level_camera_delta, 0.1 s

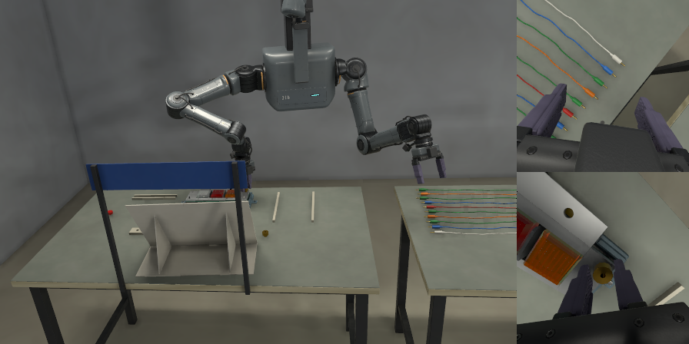R -125 895 1866, 0 100 1, 73 0 69, 31. L 607 771 1582, 16 91 -39, -93 0 -37, 94. Base. Camera 958, -3 40 91, 100 7 0

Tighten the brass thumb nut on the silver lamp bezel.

R500500500500447499500 L500500500 B500500500
